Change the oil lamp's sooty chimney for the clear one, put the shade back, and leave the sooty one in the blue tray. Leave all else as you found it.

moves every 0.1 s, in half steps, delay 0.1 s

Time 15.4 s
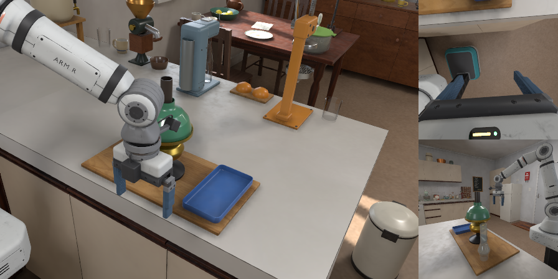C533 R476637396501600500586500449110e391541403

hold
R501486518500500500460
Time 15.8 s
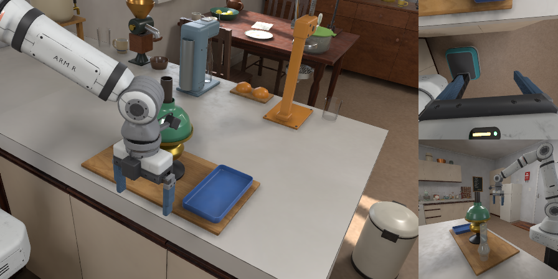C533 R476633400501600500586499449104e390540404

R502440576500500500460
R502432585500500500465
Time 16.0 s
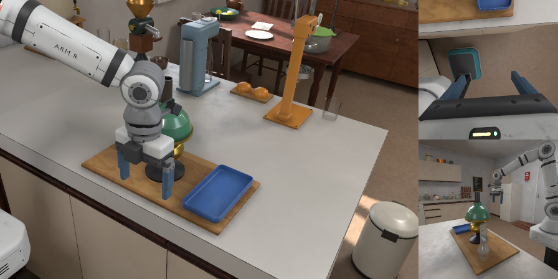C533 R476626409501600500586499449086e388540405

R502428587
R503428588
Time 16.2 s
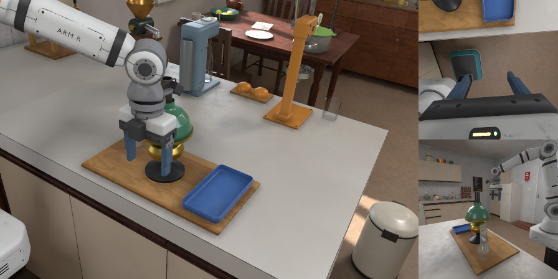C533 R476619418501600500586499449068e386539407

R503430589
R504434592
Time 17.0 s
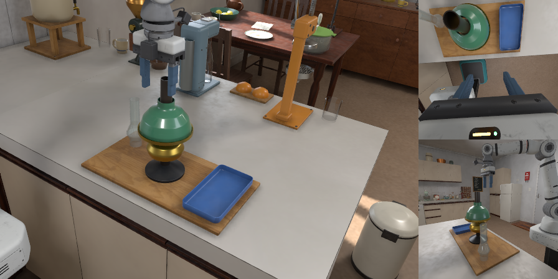C533 R477596460501600500586499449064e393542418

R504480610
R502488609
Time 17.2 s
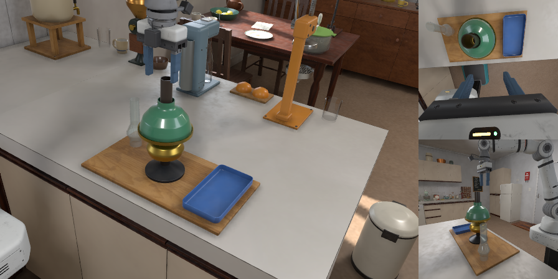C533 R477594468501600500586499449064e397544423

R503494603
R501500582
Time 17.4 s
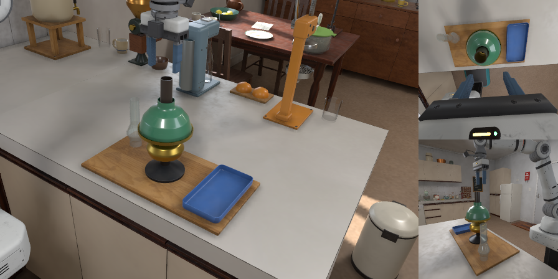C533 R478593482501600500586499449064e401547429

R502500558
R500500529
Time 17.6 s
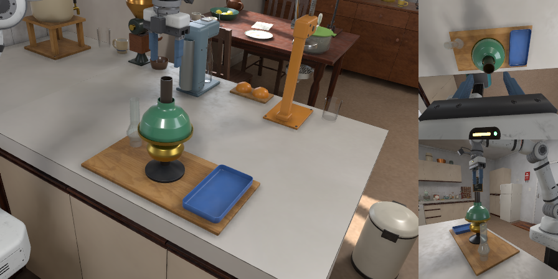C533 R478594486500600500586499449064e403549432

R500498509502498501500
hold
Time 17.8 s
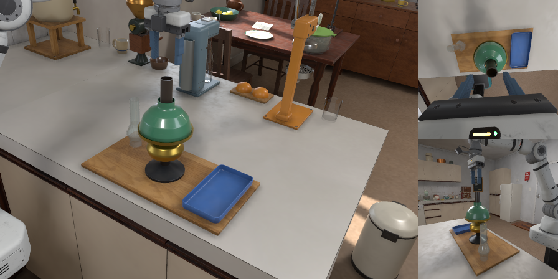C533 R478593487500600500586500449064e404549433

R501500498500500500500
hold
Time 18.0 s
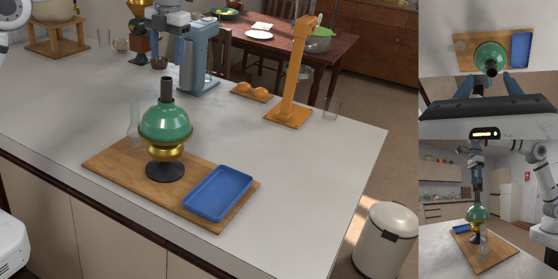C533 R478593487500600500586500449064e404549433

hold
R502518492
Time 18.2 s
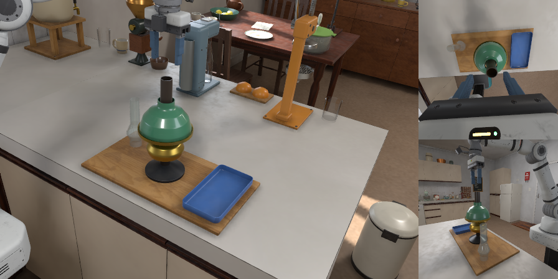C533 R478594487500600500586500449064e404549433

R502538486
R503558484
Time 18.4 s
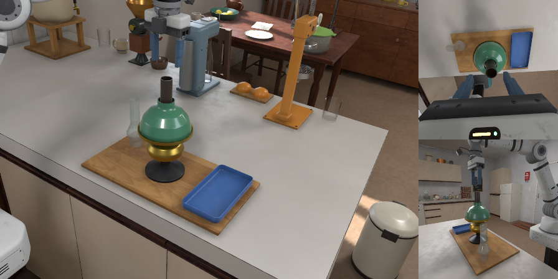C533 R478597486500600500586500449064e403549432

R502572486
R502582492
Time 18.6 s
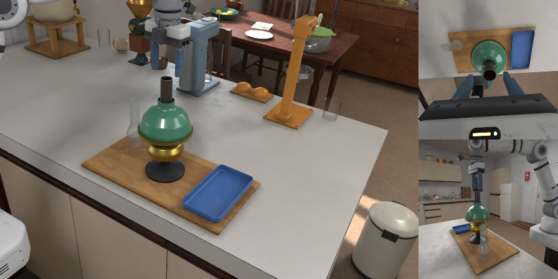C533 R478605484500600500586500449064e403548431

R500582496
R501570498
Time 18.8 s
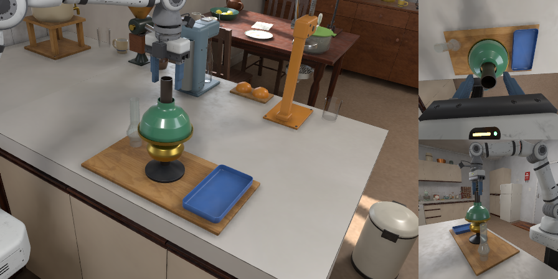C533 R478614484500600500586500449064e403548431

R500554500
R500536500
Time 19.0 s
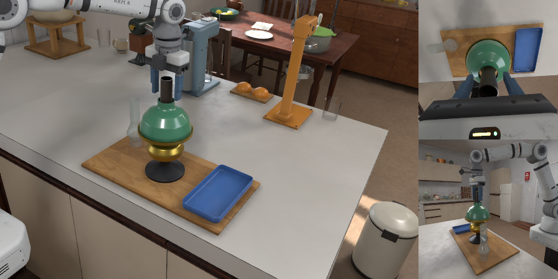C533 R479620484500600500586500449064e403548431

R498524499500500500492
R498512499
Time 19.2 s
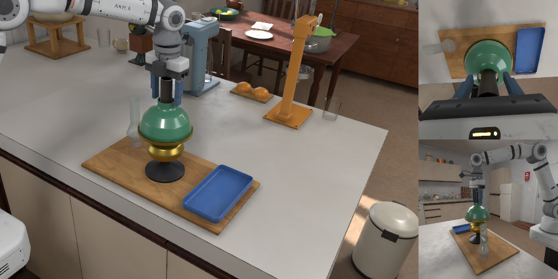C533 R478623484500600500586500449064e404549432

R500506500
R502502501500500500492
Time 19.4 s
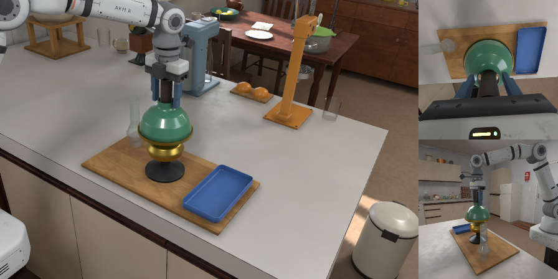C533 R478623484500600500586500449052e404549432

R500500500500500500492
R500500500500500500492
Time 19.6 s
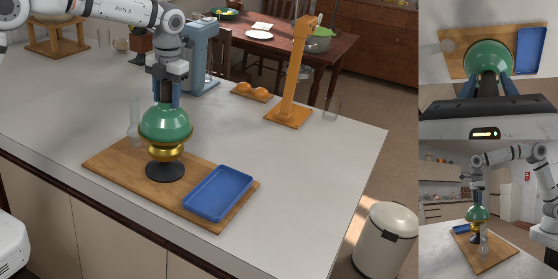C533 R479623484500600500586500449049e404549432

R500500500500500500492
hold
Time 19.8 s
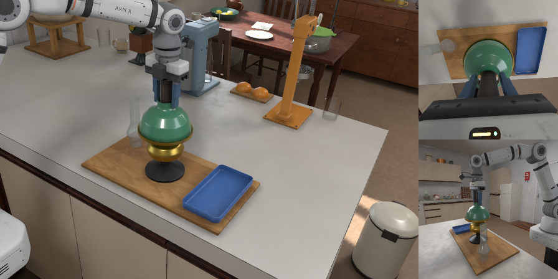C533 R479623484500600500586500449048e404549432

R500500500500500500492
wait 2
R500482500
R500462500
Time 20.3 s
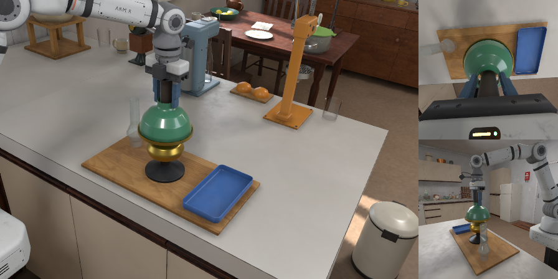C533 R479621484500600500586500449048e404549432

R500432500
R498410499
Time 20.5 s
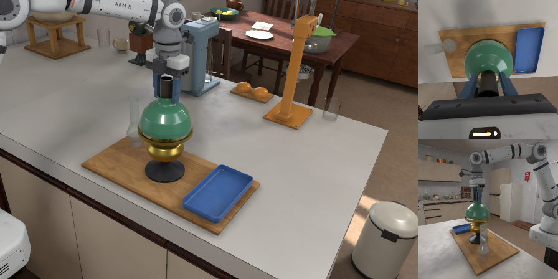C533 R479614484500600500586500449048e403548431

R500396500
R498390499
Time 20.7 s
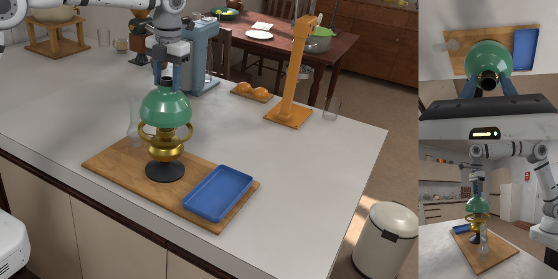C533 R478603484500600500586500449048e403548431

R490388502
R478392505
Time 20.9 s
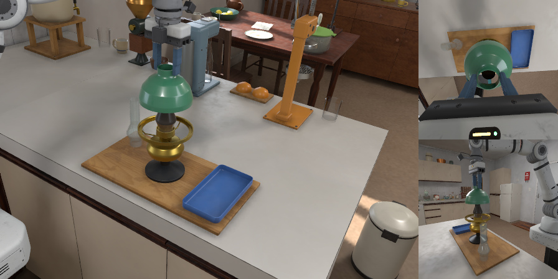C533 R478594484500600500586500449048e403548431

R451408510
R425430514
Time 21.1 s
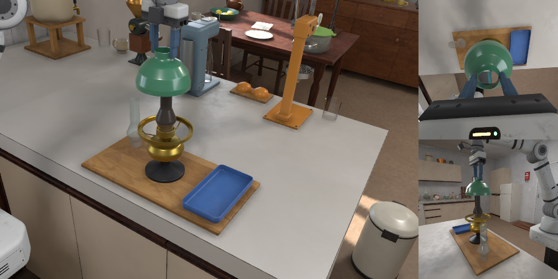C533 R473584485500600500586500449048e401548431

R404460517
R394490519
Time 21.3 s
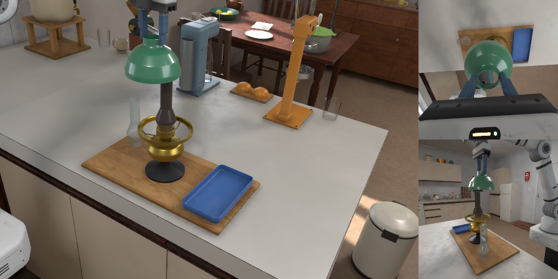C533 R464579487500600500586500449048e395545429

R394518519
R399538517
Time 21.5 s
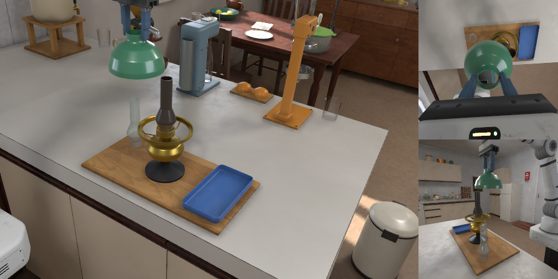C533 R452581489500600500586500449048e387542426

R414562513
R433582511
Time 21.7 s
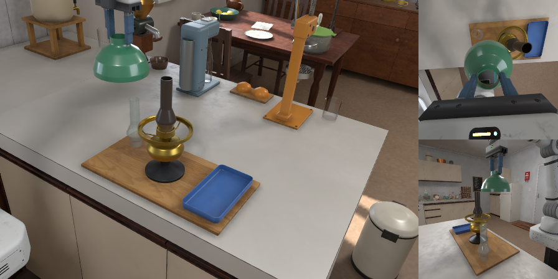C533 R443587491500600500586500449048e382540422

R455598508
R471604506
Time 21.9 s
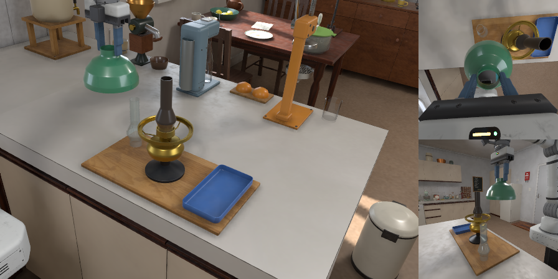C533 R437600492500600500586500449048e379539420

R484608501
R494608499
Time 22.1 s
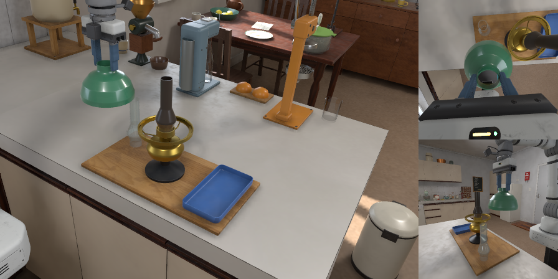C533 R436609492500600500586500449048e378539420

R498610499
R500610500
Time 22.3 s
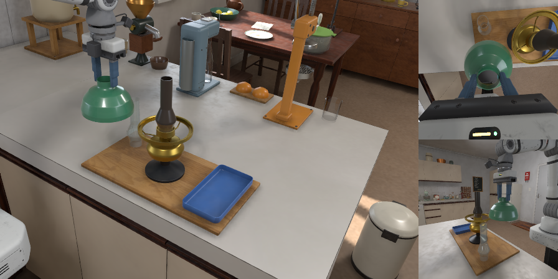C533 R436624492500600500586500449048e380540422

R498610499
R499610497
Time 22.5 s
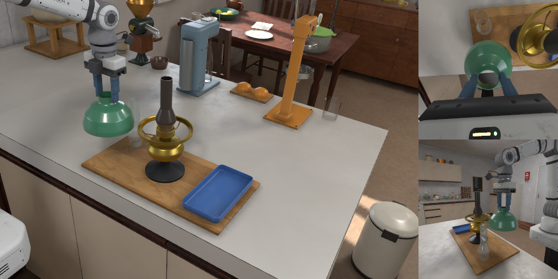C533 R436633492500600500586500449048e382541425

R499606497
R500600500
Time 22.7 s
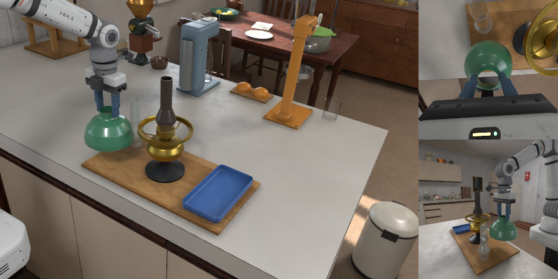C533 R436647492500600500586500449048e385542428

R500578500
R498554499
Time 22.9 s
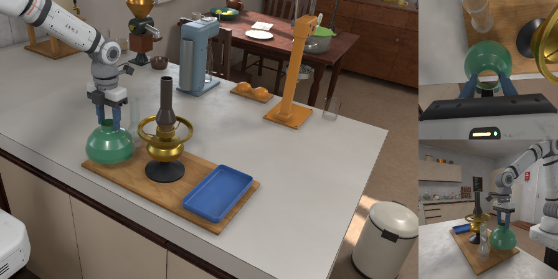C533 R436655492500600500586500449048e388544432

R499524497
R499508497
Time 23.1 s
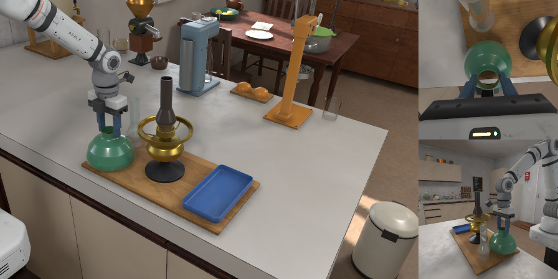C533 R436657492500600500586500449048e389544433

R500498500
hold
hold
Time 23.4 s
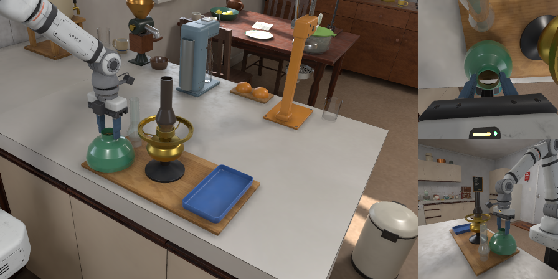C533 R436657492500600500586500449048e389544433

hold
R500506500
R500514500
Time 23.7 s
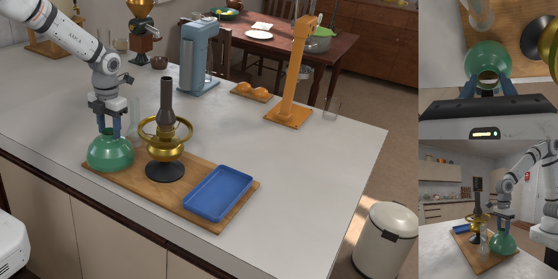C533 R436658492500600500586500449048e389544434

R500518500
R500512500
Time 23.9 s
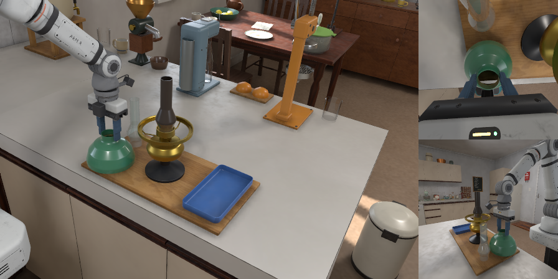C533 R436660492500600500586500449048e390545435

R501506498
hold
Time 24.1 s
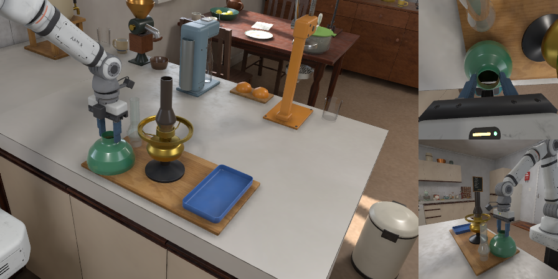C533 R436661492500600500586500449048e390545435

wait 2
R498500499500500500514
hold
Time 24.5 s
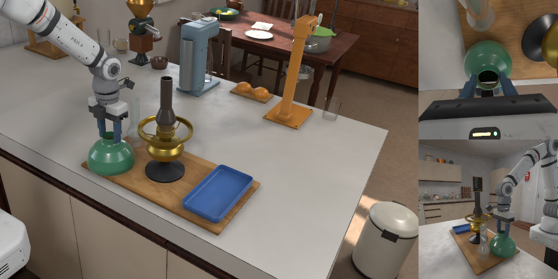C533 R436661492500600500586500449048e390545435

hold
hold
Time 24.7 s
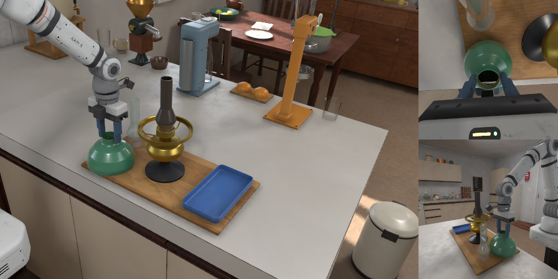C533 R436661492500600500586500449062e390545435

hold
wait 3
R500478500
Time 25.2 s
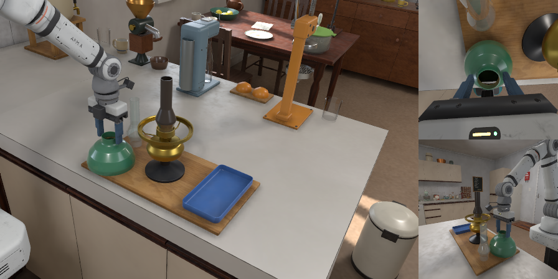C533 R436661492500600500586500449062e390545435

R500454500
R500424500
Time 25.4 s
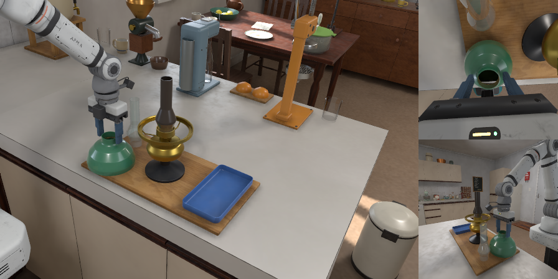C533 R436658492500600500586500449062e388544433

R500404500
R502392501
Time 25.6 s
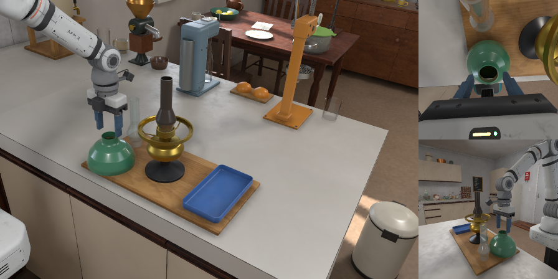C533 R436650492500600500586500449062e385542429

R502390501500500500485
R509390500
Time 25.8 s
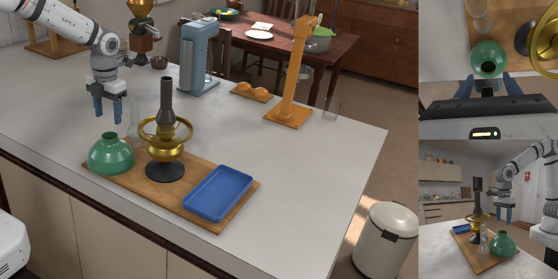C533 R436638492500600500586500449062e382541425

R517392497
R531396495
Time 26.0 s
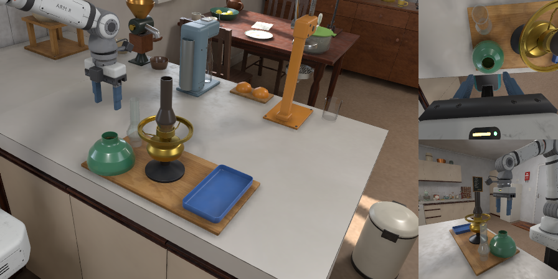C533 R437623492500600500586500449052e381540423

R545402492
R565414488
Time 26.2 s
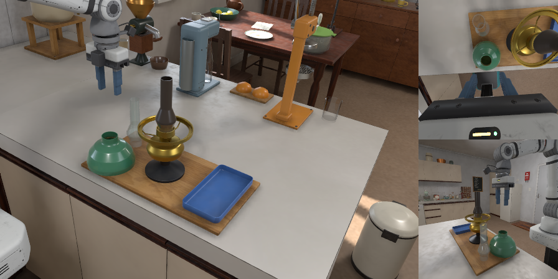C533 R440615491500600500586500449047e381540422

R582428485
R596448483
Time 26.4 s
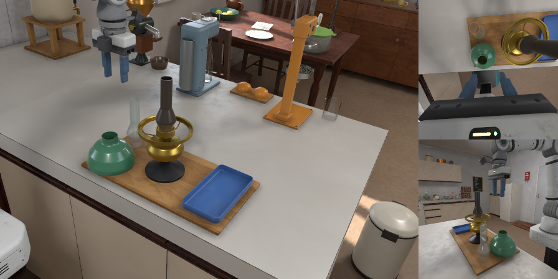C533 R447606490500600500586500449047e385541424

R603466482
R606482481
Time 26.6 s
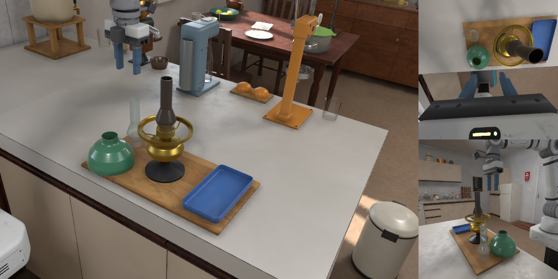C533 R460600487500600500586500449047e391543426

R601492481
R580500484
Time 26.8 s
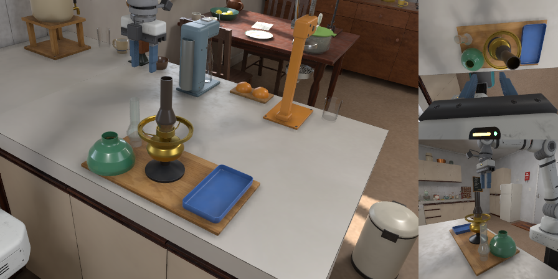C533 R468599486500600500586500449047e398546429

R555502490
R527500495
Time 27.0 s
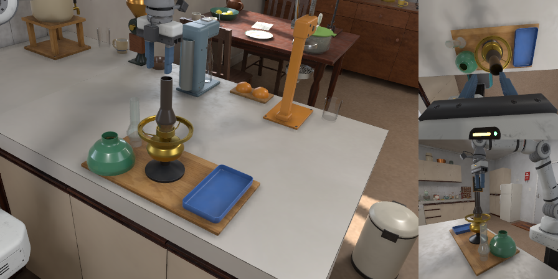C533 R476600484500600500586500449047e402548431

R510500498
hold
